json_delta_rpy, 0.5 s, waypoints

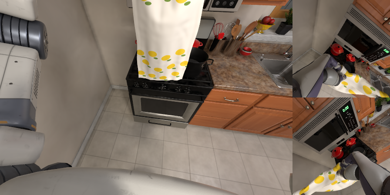R 582 -81 1633, 32 84 -45, 82 -48 -32, 0, tips 16 42 125, 23 54 127, 5 50 126, -12 47 122, -27 49 110. L 584 117 1631, 32 -83 -45, -81 -49 32, 0, tips 15 -37 125, 22 -51 126, 2 -46 125, -12 -47 122, -28 -49 110. Base. Head 9 52. Camera 125 11 1579, 62 9 -78, 15 -99 0

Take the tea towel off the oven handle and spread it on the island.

{"right": {"position": {"x": 0.3, "y": -0.6, "z": 42.1}, "rotation": {"roll": 0.0, "pitch": 0.0, "yaw": -0.1}, "thumb": {"thumb_x": 3.7, "thumb_y": 35.4, "thumb_z": -18.5}, "index": {"index_x": -4.4, "index_y": -22.6, "index_z": -10.2}, "middle": {"middle_x": -0.1, "middle_y": -9.4, "middle_z": -4.9}, "little": {"little_x": 0.1, "little_y": 0.9, "little_z": 0.0}}, "left": {"position": {"x": 0.3, "y": -0.1, "z": 43.4}, "thumb": {"thumb_x": 3.6, "thumb_y": -34.3, "thumb_z": -16.8}, "index": {"index_x": -3.4, "index_y": 21.0, "index_z": -9.8}, "middle": {"middle_x": 2.0, "middle_y": 7.9, "middle_z": -4.8}, "ring": {"ring_x": 0.0, "ring_y": -0.1, "ring_z": 0.0}, "little": {"little_x": -0.4, "little_y": -0.9, "little_z": 0.0}}}
